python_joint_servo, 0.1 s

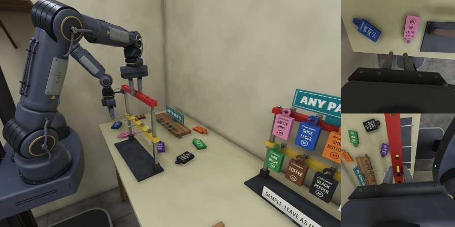R joints -26 28 7 82 -20 82 -56, 448 -50 340, 0 0 -100, -100 -6 0, 25. L joints -12 22 -17 122 -23 37 14, 371 239 134, 0 0 -100, 0 -100 0, 28. Torso joints 511. Base. Camera 201 -821 559, 45 81 -38, 87 -49 -2
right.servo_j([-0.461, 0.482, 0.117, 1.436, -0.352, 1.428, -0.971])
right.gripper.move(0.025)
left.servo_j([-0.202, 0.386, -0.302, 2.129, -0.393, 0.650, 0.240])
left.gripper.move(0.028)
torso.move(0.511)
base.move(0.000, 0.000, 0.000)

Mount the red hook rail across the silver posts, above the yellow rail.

right.servo_j([-0.458, 0.491, 0.116, 1.427, -0.353, 1.426, -0.976])
right.gripper.move(0.000)
